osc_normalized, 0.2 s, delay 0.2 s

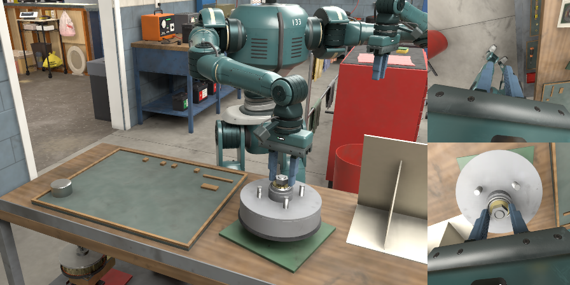R 620 -138 1017, 0 0 -100, -70 -72 1, 37. L 300 271 1169, 0 0 -100, 54 -84 0, 22. Base. Camera 1386 -431 1444, -91 16 -39, 17 99 0

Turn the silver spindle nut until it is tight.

[-0.001, -0.001, 0.013, 0.000, -0.001, 0.202, 0.32, 0.000, 0.000, 0.000, 0.000, 0.000, 0.000, 0.59, 0.000, 0.000, 0.000]
